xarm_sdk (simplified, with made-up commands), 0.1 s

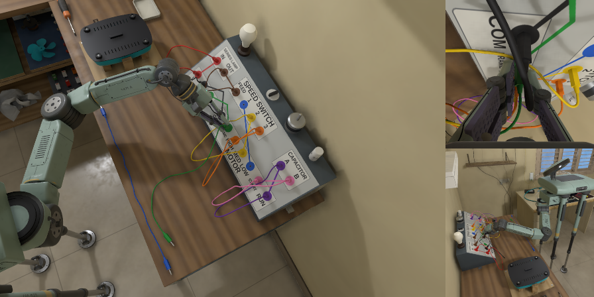R 833 88 100, 48 -65 -59, 81 8 58, 13. Base. Camera 531 -303 1008, 26 31 -91, 88 -46 10
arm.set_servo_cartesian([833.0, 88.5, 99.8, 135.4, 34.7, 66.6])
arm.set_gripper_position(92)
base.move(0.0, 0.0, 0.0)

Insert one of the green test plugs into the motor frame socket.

arm.set_servo_cartesian([833.5, 89.8, 99.5, 137.5, 31.7, 70.1])
arm.set_gripper_position(198)
